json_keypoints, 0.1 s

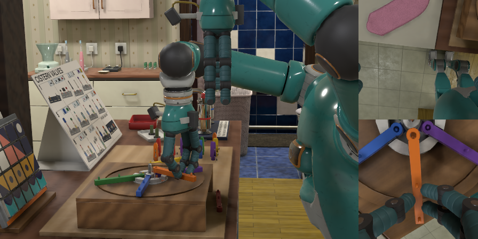R 419 64 113, -2 -6 -100, -57 -82 6, 6, tips 0 -12 145, 12 11 146, -12 11 146. L 344 296 324, 0 0 -100, 0 -100 0, 126, tips 0 75 145, 12 -74 147, -12 -74 147. Base. Camera 353 1223 466, 6 -98 -20, -100 -6 -2
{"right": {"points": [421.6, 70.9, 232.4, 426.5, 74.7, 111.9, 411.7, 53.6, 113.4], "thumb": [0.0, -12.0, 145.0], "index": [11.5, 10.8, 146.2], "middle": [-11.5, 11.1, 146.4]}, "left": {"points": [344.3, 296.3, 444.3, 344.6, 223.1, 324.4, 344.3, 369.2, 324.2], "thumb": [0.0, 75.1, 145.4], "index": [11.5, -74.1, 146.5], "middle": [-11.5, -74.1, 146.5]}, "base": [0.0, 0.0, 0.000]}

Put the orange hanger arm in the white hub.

{"right": {"points": [421.5, 70.0, 230.4, 423.6, 72.5, 110.0, 412.4, 56.0, 111.2], "thumb": [0.0, 0.2, 139.7], "index": [11.5, 2.2, 143.1], "middle": [-11.5, 1.8, 143.0]}}
